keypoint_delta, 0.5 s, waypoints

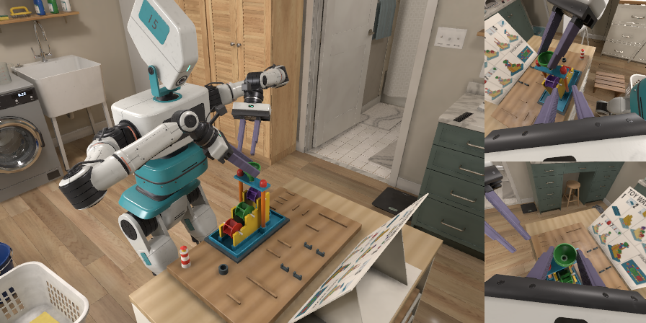R 10 566 926, 68 70 20, 28 0 -96, 55. L -4 575 1047, -16 71 -69, -97 0 22, 34. Camera 832, -2 51 86, 100 3 0

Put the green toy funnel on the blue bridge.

R500507500503501491497501509 L500500500500500500500501500
